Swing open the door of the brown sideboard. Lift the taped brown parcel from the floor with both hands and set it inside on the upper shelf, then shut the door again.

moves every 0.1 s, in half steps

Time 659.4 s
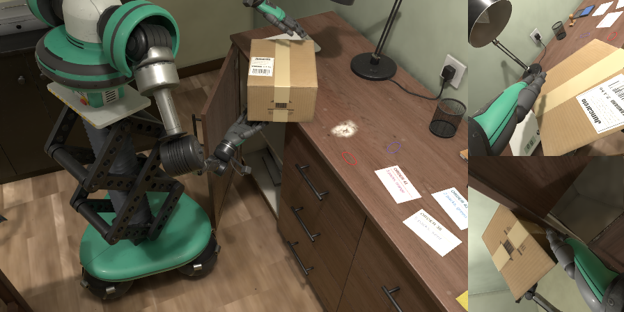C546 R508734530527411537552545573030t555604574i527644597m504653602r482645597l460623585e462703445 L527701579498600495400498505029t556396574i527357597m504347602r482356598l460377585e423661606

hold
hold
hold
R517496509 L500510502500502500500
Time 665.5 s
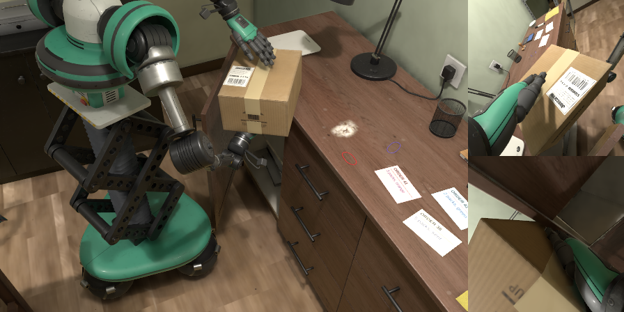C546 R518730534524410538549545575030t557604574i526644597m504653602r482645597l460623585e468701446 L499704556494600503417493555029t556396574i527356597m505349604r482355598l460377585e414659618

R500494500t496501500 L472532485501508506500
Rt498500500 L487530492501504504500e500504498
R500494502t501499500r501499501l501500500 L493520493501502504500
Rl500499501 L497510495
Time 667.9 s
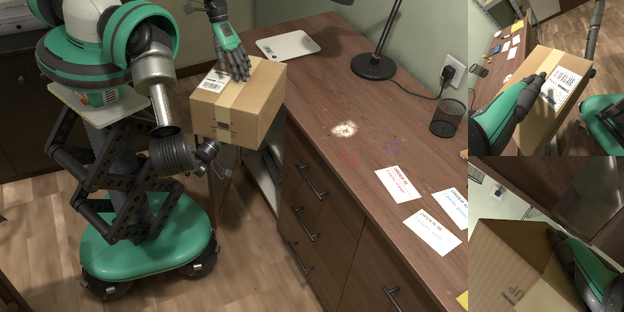C546 R497724515535413534554549569030t555604575i527644596m504654602r482645597l460623585e458689431 L481700539474597505436479574030t556396574i527356597m505347602r483355598l460377585e418654614

R463510464502504498500m500498502l500497503 L465522466506512515500
R475510478t501500500m500499500 L475522478506508513500
R489502490m500499501 L483518489m503509509
Rt501500500m500500499r501498503
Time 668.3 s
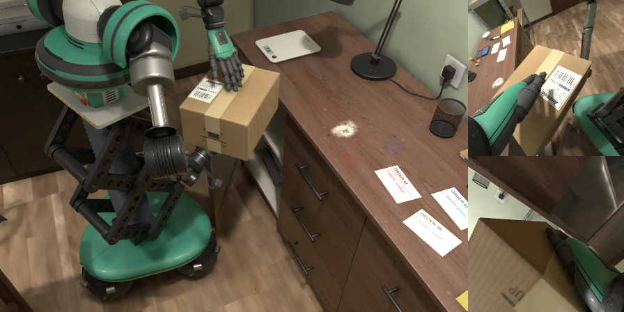C546 R491728509536413534555549567030t557603574i527644596m504653603r482645597l460623585e455689431 L476702534470595506441476577030t556396574i527356597m505347602r483355598l460377585e420655612

Rm500500499 Lm502508508
Rt499500500m500500498
Rt498501500m500500498r501498502
R502494502m500500498 L496512499m501509509r499499499e507508491
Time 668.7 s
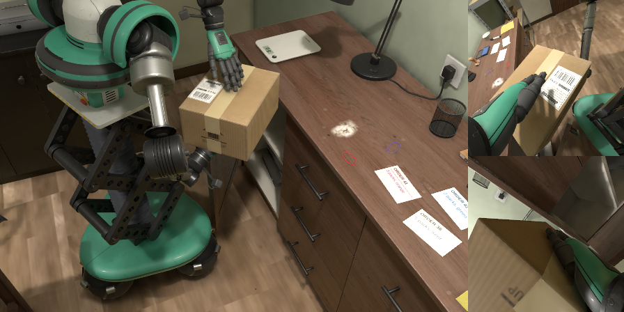C546 R491728509535413534555549567029t556604574i527644596m505653603r483645598l460623585e455689431 L476702534470595506441477577030t556396574i527356597m505346602r483355597l460377585e419655612

R502504502m500501497r500499501e504510501 L496522501e510532489
R502516502502500500500m500502496r500498502e508520503 L496534501r499500500e511556492
R502526502t500500499m500502495e510528504 L496546501r500499499e513570492
R502536502m500503494l501498503e509538506 L496554501e515576494
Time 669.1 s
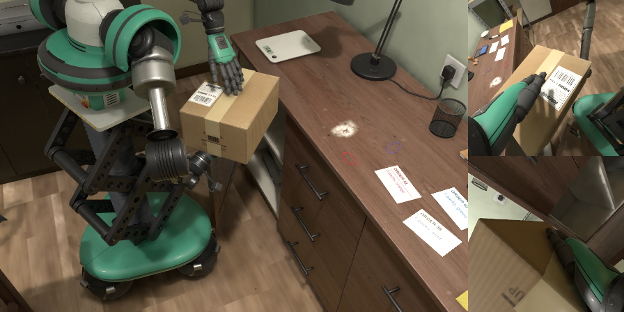C546 R491731509536413534555549567030t556604574i527644596m505654602r482645597l460623585e456693431 L476706534470595506441477577029t556396574i527356597m505347602r482354597l460377585e420664612

R502546502m500503494e509546507 L496562501505502507500e515580494
R502544502502500500500t500499500m500499501r500497503e509546507 L496562499e517576495
R502540502t501499501m500498504l499498503e509542506 L496558499505504507500m501508508e517572495
R502536502t503499501e511540506 L494554499e519566497
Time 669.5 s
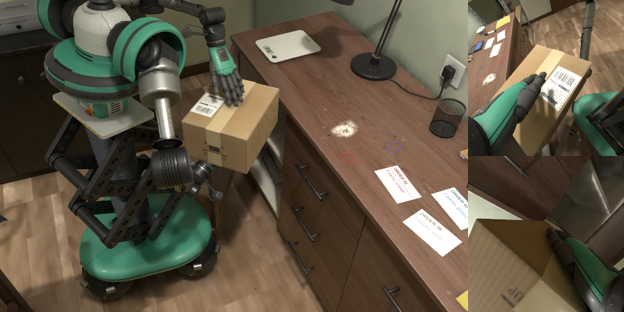C546 R491743509536413535555550567030t554604574i527644596m505655599r484645596l461624584e457702433 L477718534470595506441477577029t556396574i527356597m504347602r482353595l460377585e422680613

R502536502t504498501m500499503r499496504l499497503e513540506 L494554501e518566499
R502536502t501499500l499496504e513540506 L496552501e518564499
R502532502t498501500r499496505l500496504e514538504 L496550501505502507500e521562497
R502534502t499500500m500501499r499496505l500498502e513538506 L496552501e521562497
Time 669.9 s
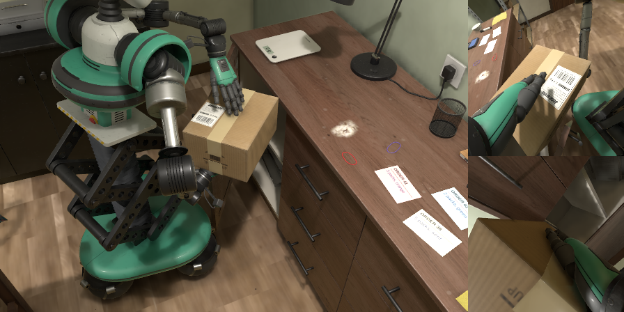C546 R491752509536413535555550567030t556603574i527644596m505654602r482644598l460622586e459711434 L477727534469595505442477578030t556396574i527356597m505346601r482353595l460377585e424694614

R500536502t499501500e513540506 L496554501e521564497
R502538502m500501498r500498502e513540508 L496556501e521564497
R502534502t499501500e515538506 L496552501e523562497
R502532502l501499500e515538506 L496550501m500509510e523562497
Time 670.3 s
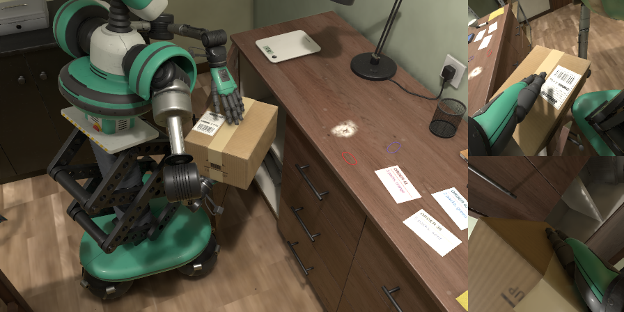C546 R491761509536414535555550567030t556604574i527644596m505654602r482644598l459622587e461719436 L477736534469595505442477578030t556396574i527356597m505346601r482353595l460377585e427708615

R500534502t500499500m500501498r501498502l501499500e515538506 L496550501e523562497
R502534500t500500501m500501499l501500499e515538506 L496550501m500510511e523562497
R502534500t500500501m499501498l501501498e517538507 L496552499e525562496
R502534500t499500500l500501497e519538507 L496550499e525564496
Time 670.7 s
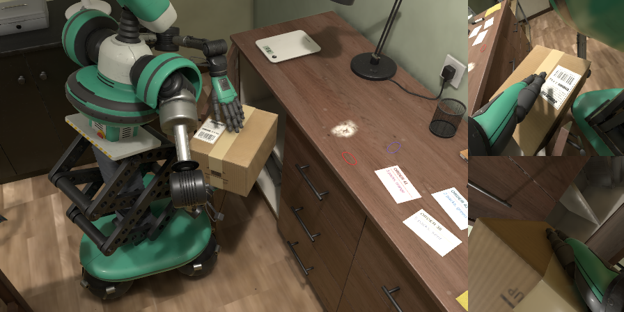C546 R491770509536413535555550567030t556604575i527644596m505653603r483644598l460622586e464727437 L477746534469595505442477578030t556396574i527356597m505345601r482353595l460377585e431721616

R502534502t499500500m499501498r500498502l500502496e519538507 L496550501e525564496
R502532502t496501500l500502495e519540509 L496550501507502505500e525564494
R500530502t493503500r500498503l500502495e521538509 L494548501e528562492
R502522502504500499500t499501500m499501497l499503494e527532508 L494538499507502505500m501509509e530558491
